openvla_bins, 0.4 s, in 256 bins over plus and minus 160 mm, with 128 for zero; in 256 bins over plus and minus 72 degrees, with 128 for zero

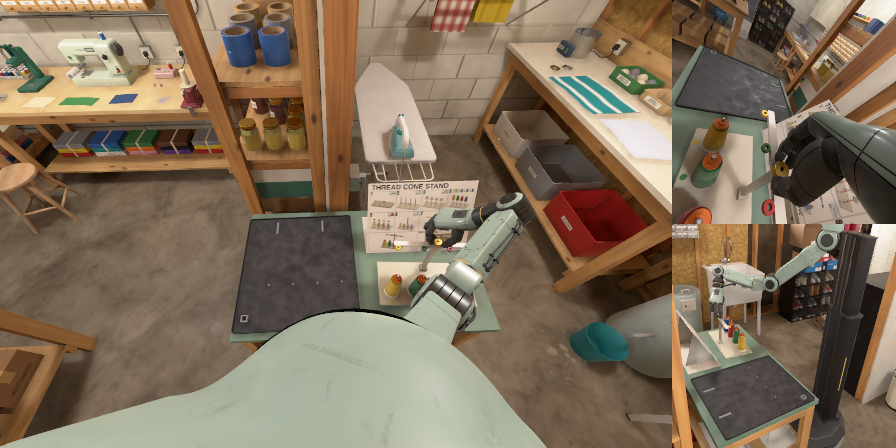R 346 58 894, 1 58 81, -84 -43 32, 21, tips 19 35 148, 30 75 149, 8 75 148, -13 49 76. Base. Head 12 54. Camera 1806, 0 -58 -81

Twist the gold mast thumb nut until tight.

128 128 128 128 163 177 11 128 129 128 128 127 128 128 127 128 128 129 125 128 128 128 128 128
